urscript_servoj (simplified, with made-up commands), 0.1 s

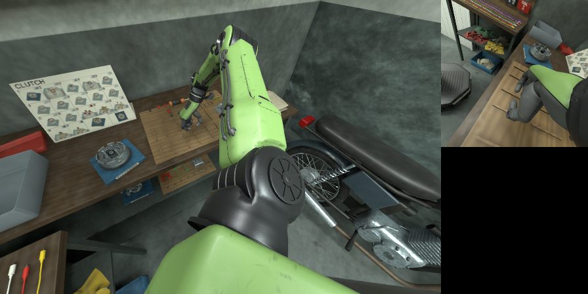R joints -58 117 67 59 76, 416 -495 94, -18 3 -98, 58 81 -8, 12, tips 18 28 106, 18 66 108, 6 44 74, -10 40 66. Torso joints 720. Base. Head -66 52. Camera 81 -68 618, 25 -56 -79, -91 -41 0
servoj([-1.0173, 2.0463, 1.1652, 1.0218, 1.3180])
rq_move(224)
set_thumb([0.018, 0.028, 0.106])
set_index([0.018, 0.066, 0.108])
set_middle([0.006, 0.044, 0.074])
set_ring([-0.010, 0.040, 0.066])
set_torso([0.720])
set_base([0.000, 0.000, 0.0000])
set_head([-1.1528, 0.9090])

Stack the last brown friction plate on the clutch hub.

servoj([-1.0190, 2.0477, 1.1645, 1.0217, 1.3193])
set_ring([-0.010, 0.040, 0.065])
set_base([0.006, 0.000, -0.0622])
